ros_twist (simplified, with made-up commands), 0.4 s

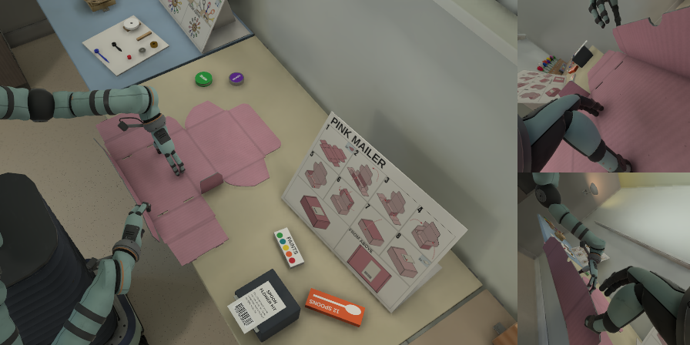R 371 -160 85, 43 44 -79, 55 56 62, 44, tips 12 11 104, 18 67 105, 3 68 105. L 525 18 13, 1 -3 -100, -13 99 -3, 81, tips 13 10 102, 18 -89 104, 1 -90 105. Base. Camera 289 -825 1207, 30 47 -83, 84 -54 0

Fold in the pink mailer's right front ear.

right_twist: {linear: {x: 0.098, y: -0.001, z: -0.014}, angular: {x: 0.00, y: 0.02, z: 0.27}}
right_gripper: {position: 0.044}
right_thumb: {thumb_x: 0.000, thumb_y: 0.000, thumb_z: 0.000}
right_index: {index_x: 0.000, index_y: 0.000, index_z: 0.000}
right_middle: {middle_x: 0.000, middle_y: 0.000, middle_z: 0.000}
left_twist: {linear: {x: 0.000, y: 0.000, z: 0.000}, angular: {x: 0.00, y: 0.00, z: 0.00}}
left_gripper: {position: 0.072}
left_thumb: {thumb_x: -0.001, thumb_y: 0.003, thumb_z: -0.002}
left_index: {index_x: 0.000, index_y: 0.000, index_z: 0.000}
left_middle: {middle_x: 0.000, middle_y: 0.000, middle_z: 0.000}
cmd_vel: {linear: {x: 0.000, y: 0.000}, angular: {z: 0.000}}
